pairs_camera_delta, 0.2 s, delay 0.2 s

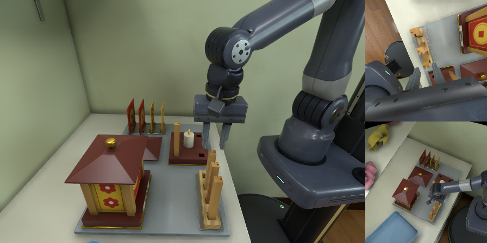R 78 54 462, -4 86 51, -100 -3 -2, 32. Base. Camera 477, 4 -86 -50

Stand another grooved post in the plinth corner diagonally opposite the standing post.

position x=-1 y=+9 z=+5 rotation rx=-0.3 ry=-0.2 rz=+0.3 | base forward=+0 left=+0 turn_left=+0.0
